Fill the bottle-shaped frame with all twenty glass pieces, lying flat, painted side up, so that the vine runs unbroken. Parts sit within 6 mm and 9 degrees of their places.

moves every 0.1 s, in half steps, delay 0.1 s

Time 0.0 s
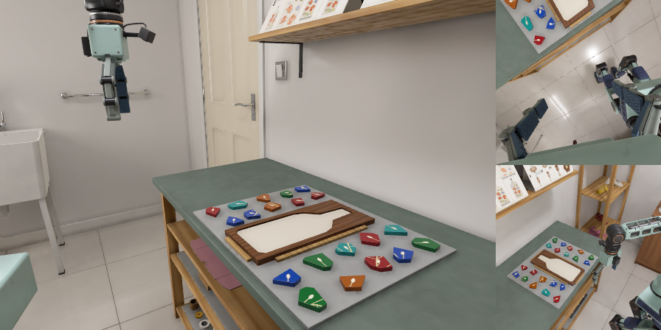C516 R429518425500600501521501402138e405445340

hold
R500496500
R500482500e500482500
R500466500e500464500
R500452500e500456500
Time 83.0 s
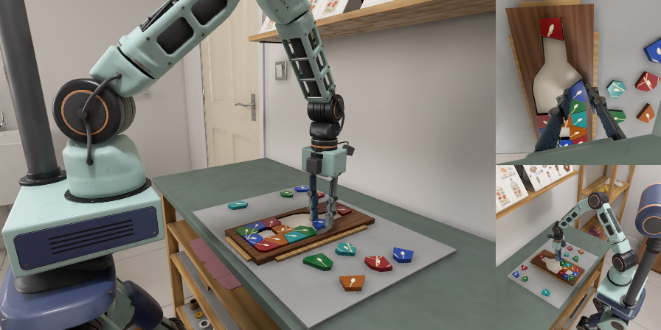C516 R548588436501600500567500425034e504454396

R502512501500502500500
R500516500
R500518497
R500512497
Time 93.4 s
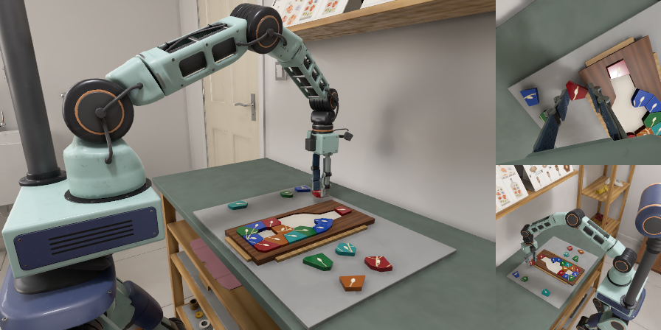C516 R559586483501600501535500406044e506473428

R495498405499412502500
R494502410499414502500
R495504414499416502500
R497510434499436502500
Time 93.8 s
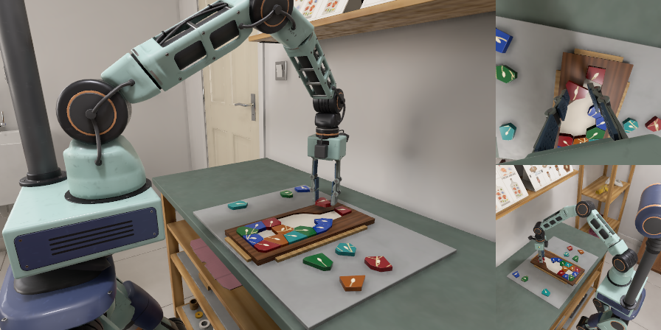C516 R558586464501600500585499448044e509466410

R497510461500462500500
R499508483500482500500
hold
hold
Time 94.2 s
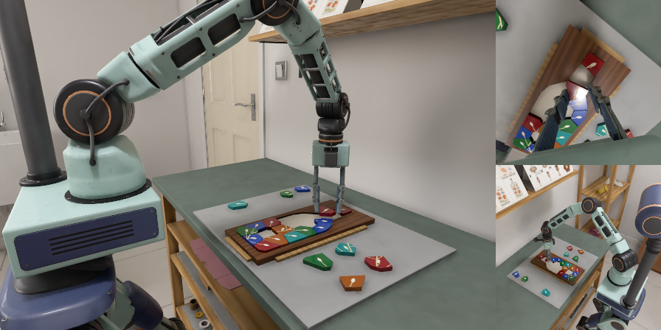C516 R557588454501600501598499479044e510464402

R500500500
hold
R500506500
R500512500
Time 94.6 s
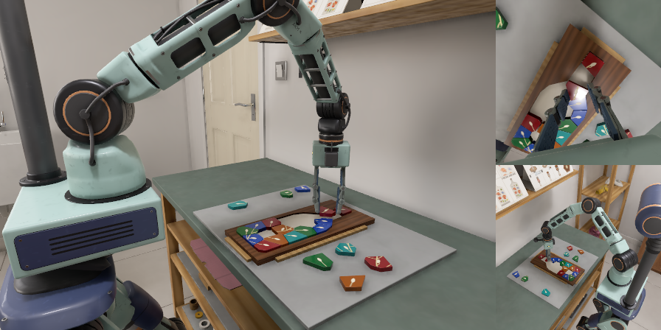C516 R557588453501600500598499479044e510464402

R499516502
R500516500
R498512499
R498506499500500500510
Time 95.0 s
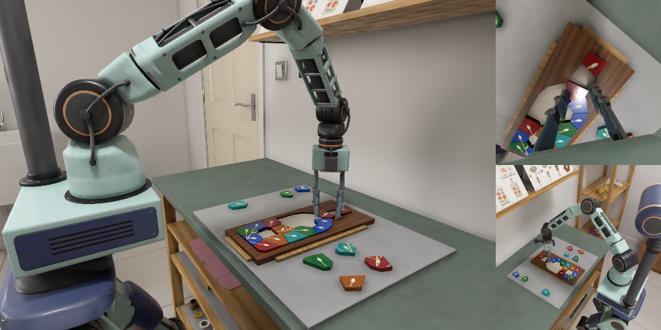C516 R557592453501600500598499479044e511466403

R500502500500500500508
R500500500
hold
R500496500
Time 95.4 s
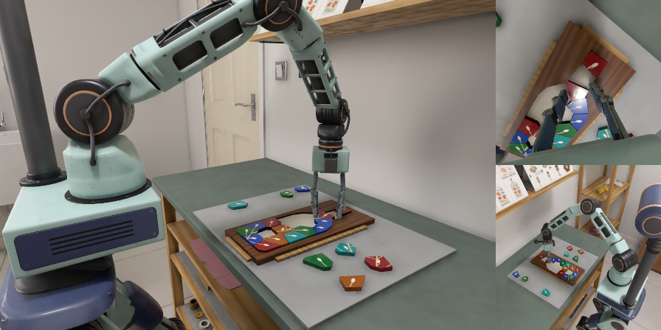C516 R557592453501600500598499479052e511466403

R500486500
R500472497500502500507
R495472485500508500500
R486482467500518500500
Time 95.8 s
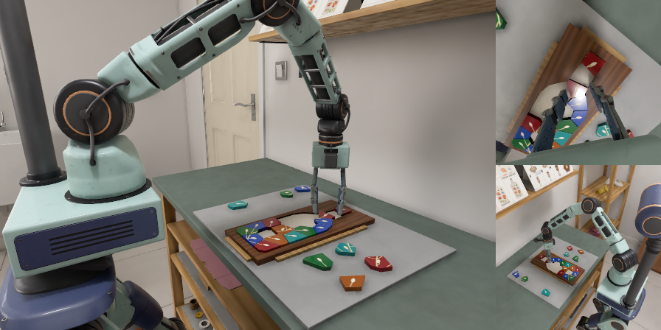C516 R557588453501600500597499478056e510464402

R474490435500534500500
R467492410500548500500
R463494396500556500500
R461500395499556502500
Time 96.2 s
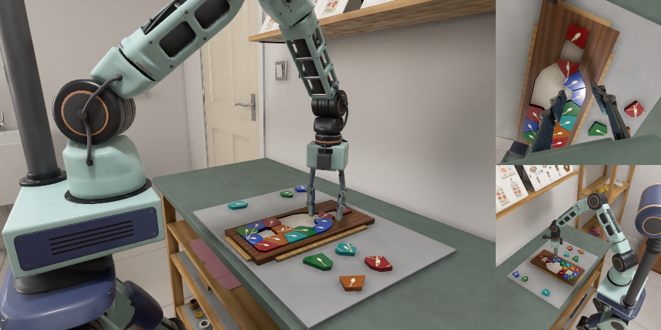C516 R551586437502600500587499451059e505456396

R460502397500556503500e471466457
R460504397500556503500e473470458
R461508395499556502500e475474465
R463512402499554502500
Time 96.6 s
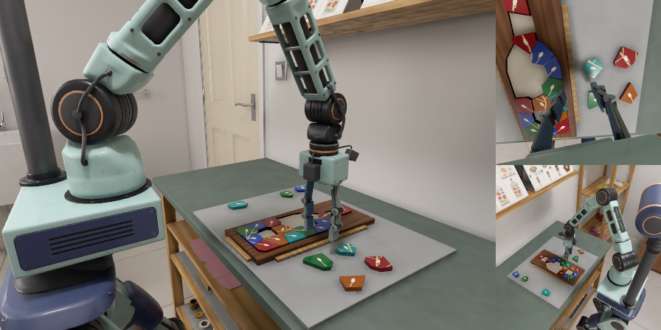C516 R542586414501600500559500419059e498447388

R472516425499540502500
R482514453500524500500
R493508481500510500500
R498502493
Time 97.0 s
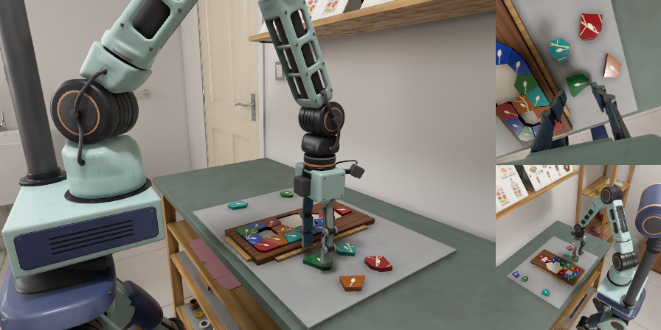C516 R537589400501600501535500406059e495444382

R500502500499500502500
hold
hold
R500510500
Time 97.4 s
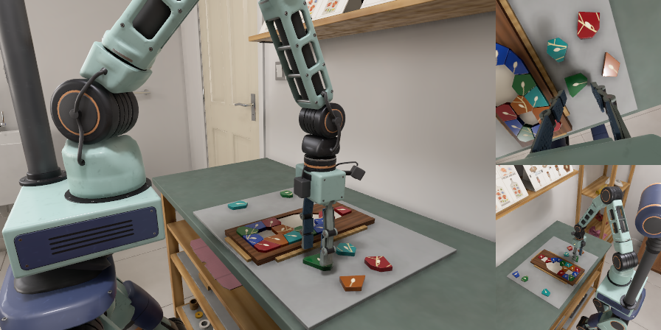C516 R537590400501600500535500406059e495445382

R500522500
R500524500
R500518500
R500510500
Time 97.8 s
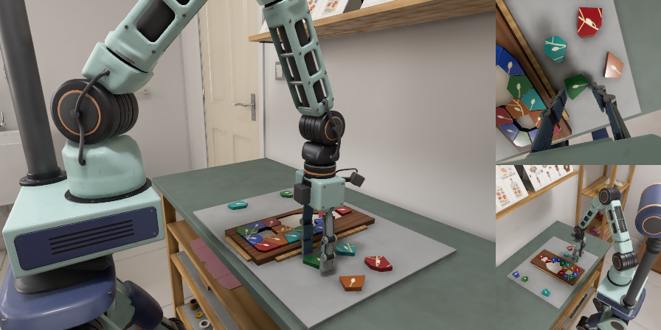C516 R537594400501600500535500406059e497447383

R502506501
hold
R500500500
R500498500500500500484
hold
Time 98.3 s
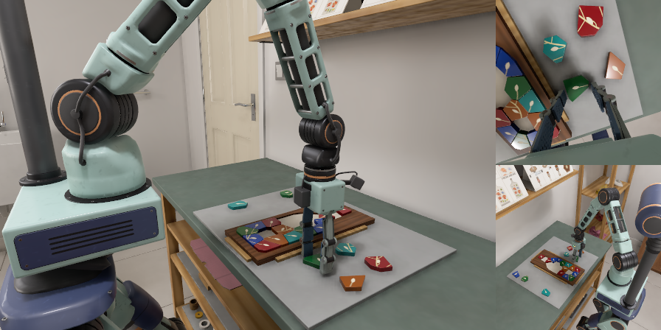C516 R537595400501600500535500406059e498448383

R500500500
hold
hold
hold
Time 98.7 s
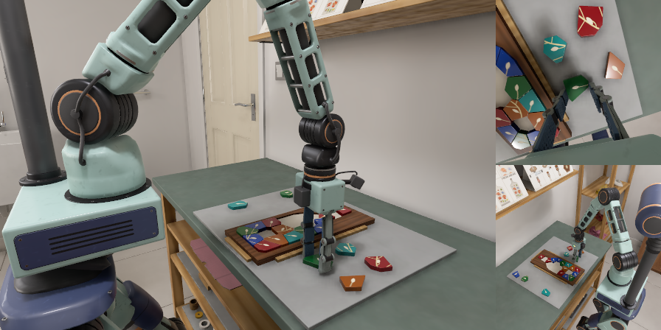C516 R537595400501600500535500406050e498448383

R500498500
R500484500500500500504
R500470503
R501470514500504500500
R502480534500512500500
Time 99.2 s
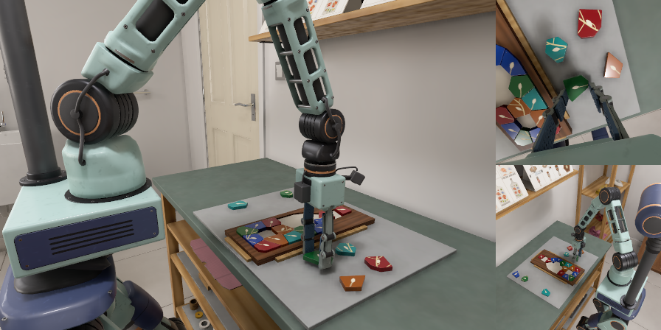C516 R537591400501600500535500406050e496446383

R508486568499522502500
R510486596500528500500
R509488609500532500500
R509490611500534500500
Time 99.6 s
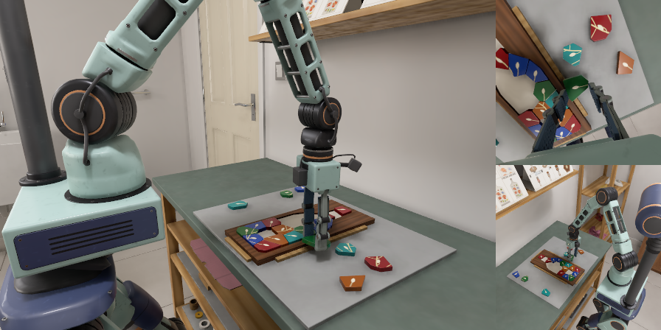C516 R538588414500600500521500402050e495445392

R511496610500534500500
R511498610501532498500
R511502610501532498500
R510504604501532498500
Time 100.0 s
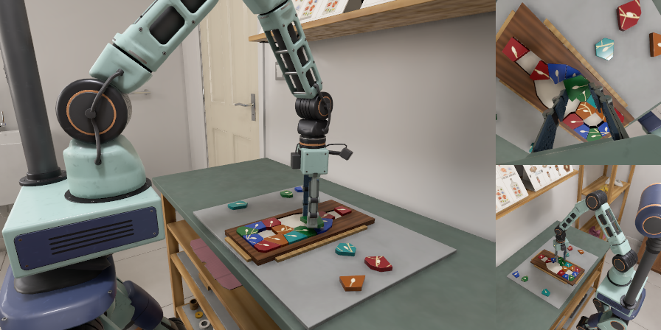C516 R541586438500600500496500400050e495448408

R508508579501524498500e506524545
R506510548501514498500
R503508521
hold
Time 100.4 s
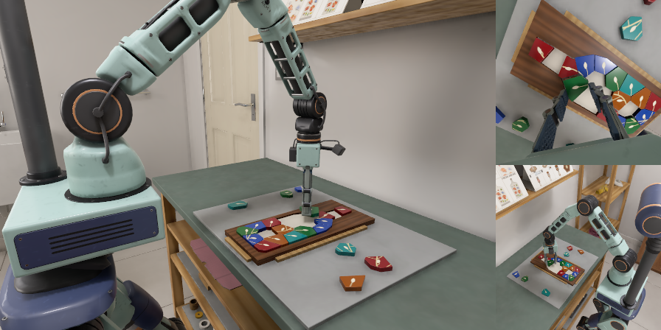C516 R542588456500600500478500403050e496453419

R500498500501500498500
hold
hold
R500506497
